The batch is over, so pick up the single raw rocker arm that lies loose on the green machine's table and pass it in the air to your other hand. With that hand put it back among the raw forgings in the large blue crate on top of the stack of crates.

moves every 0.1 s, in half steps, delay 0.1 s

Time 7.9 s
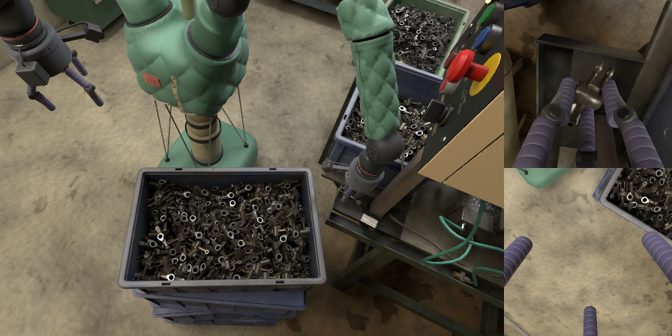C560 R415624362517598508587489453102e391547441 L573694343496600496482503598029e541570399

R551540486517502458500 L425416514472512537500
R551540486517502458494 L419422515470512540500
R551538486517502458500 L415430515469512542500
R549538488517502458490 L411434517469514542500
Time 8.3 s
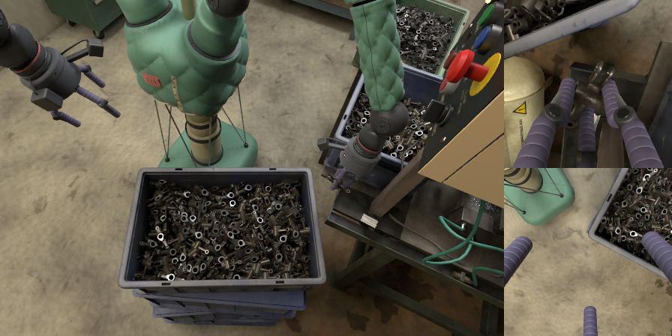C560 R424631359538591517583474450102e389555432 L561682345476596483486514598029e539561408

R549538488515502460500 L407440516469514542500
R548538487517502461496 L404446517469514539500
R549538485517500461500 L401450517469512539500
R551538486518500459496 L400456519469512539500
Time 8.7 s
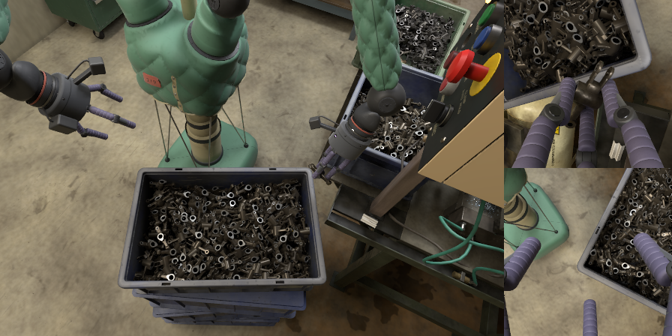C560 R432638356558578525575462446088e389565423 L546673347455584471489527596029e536556413

R549538488517502458500 L399458521469512542500
R549536488517502458496 L398462522469512542500
R549536488517502458500 L398466522469512542500
R549536488518502459496 L398470522469512539500
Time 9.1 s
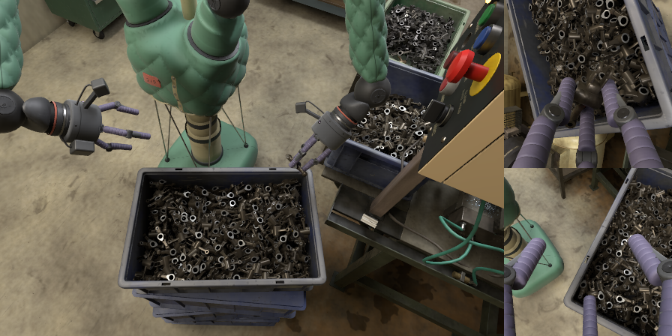C560 R440644354573560532565451442081e389577415 L529667350436566462488540591029e536556415

R551536489518502459500 L398474522470514540500
R551536489517502461495 L398474522470514540500
R550534491515502460500 L397476524470514540500
R552532492515502460500 L397478524469512539500
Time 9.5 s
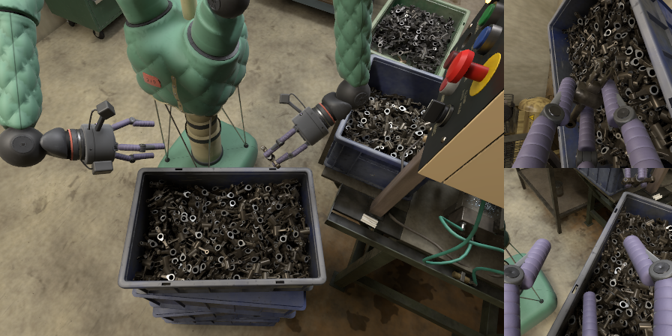C560 R449651351585539537553444436072e391592408 L513663353420544458484552584029e536560414

R552530494517502458500 L395478526469512539500
R554526498517502461500 L398478525470512540500
R550520501516502465500 L407478523472512537500
R545512504514502469500 L418480521476510532500
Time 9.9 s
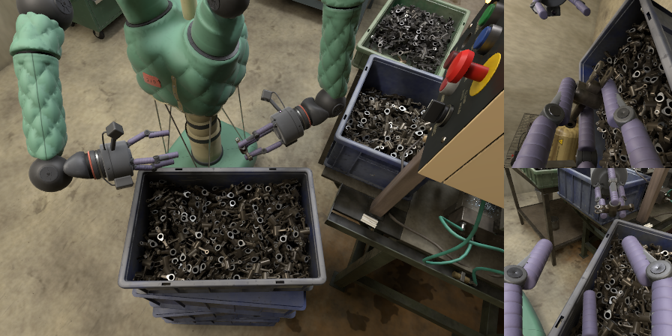C560 R457656350591515538540441430072e395607404 L496660357411518459477561576029e537568409

R534504506510502475500 L437484518481508524500
R523500509507502483500 L454488515488504518500
R512498508
L488494507497502505500
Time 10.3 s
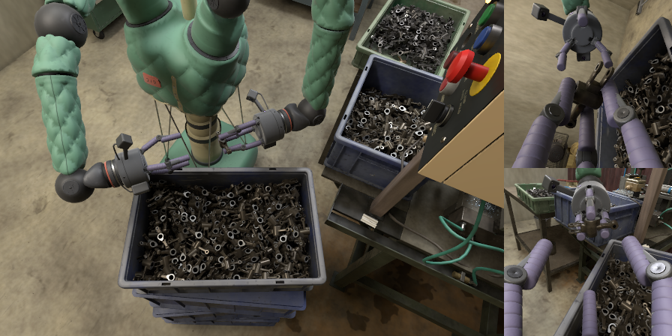C560 R463657350592501538531440426072e398612403 L486658359408502461472565570029e537573405

R501496506
hold
hold
hold
